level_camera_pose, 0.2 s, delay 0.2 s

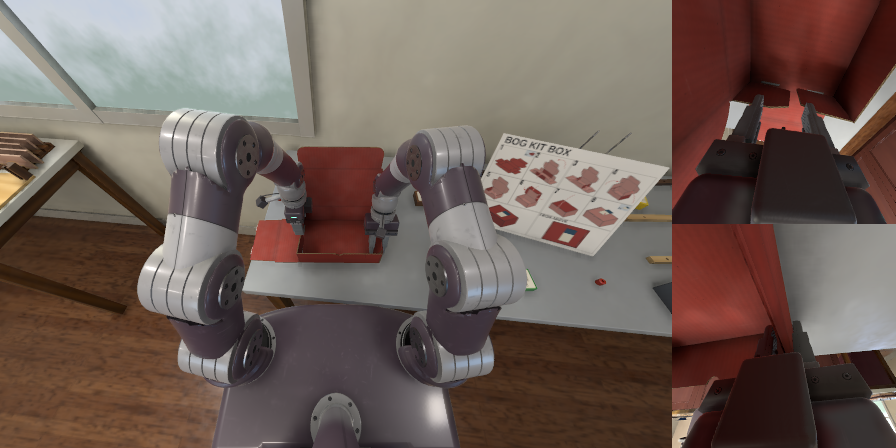R 133 675 346, -2 94 -34, 100 1 -2, 25. L -113 627 413, 0 100 4, -1 4 -100, 57. Base. Head 0 57. Camera 714, 0 84 55, 100 0 0
R533669337498594466600501498025 L472657353500600504499504400057 B500500500 E500500

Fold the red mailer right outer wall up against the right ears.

R534671336498592461600501499012 L472658353499600503499503400056
